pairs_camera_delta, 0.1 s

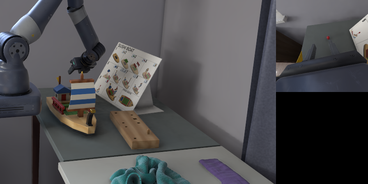R -305 -101 2160, -52 36 77, 80 -11 59, 45. Base. Camera 689, 8 -96 -28

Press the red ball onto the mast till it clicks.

position x=-13 y=+20 z=+51 rotation rx=+0.0 ry=-1.0 rz=-0.2 | base forward=+0 left=+0 turn_left=+0.0
